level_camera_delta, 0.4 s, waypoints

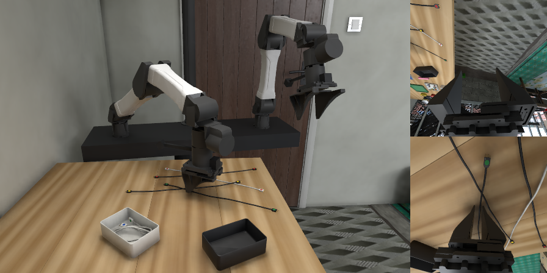R -49 432 738, 0 100 0, 45 0 89, 16. L 323 247 860, 8 93 -36, 92 7 40, 75. Camera 1249, 0 34 94, 100 0 0

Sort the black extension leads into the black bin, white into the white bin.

R501504501500500500484 L499501501500500500500
